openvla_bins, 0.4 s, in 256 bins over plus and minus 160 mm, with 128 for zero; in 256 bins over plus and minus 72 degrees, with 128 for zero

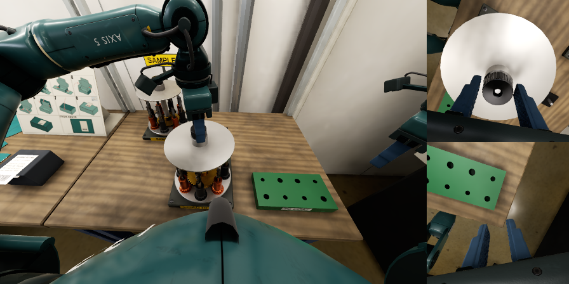R 379 37 318, 0 69 72, 88 -34 32, 26. L -37 -30 355, 1 69 72, -23 -70 68, 48. Base. Camera 483, 0 -69 -72

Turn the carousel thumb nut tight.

128 128 128 128 128 128 59 126 126 129 129 98 99 111 128 128 128
